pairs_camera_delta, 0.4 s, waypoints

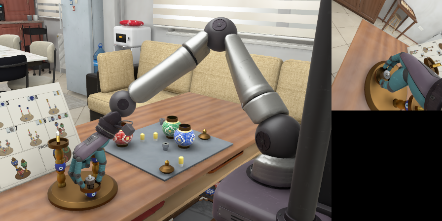R -215 198 957, -1 95 32, -87 15 -48, 34, tips 15 22 124, 24 72 125, 6 71 125, -10 40 66, -21 39 60. Base. Camera 566, 2 -95 -31

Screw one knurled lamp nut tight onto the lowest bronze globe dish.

position x=-1 y=-4 z=+2 rotation rx=+0.6 ry=-51.9 rz=-16.7 thumb thumb_x=+0 thumb_y=+0 thumb_z=+0 index index_x=+0 index_y=+1 index_z=+0 middle middle_x=+0 middle_y=+0 middle_z=+0 ring ring_x=+0 ring_y=+0 ring_z=+0 little little_x=+0 little_y=+0 little_z=+0 | base forward=+0 left=+0 turn_left=+0.0
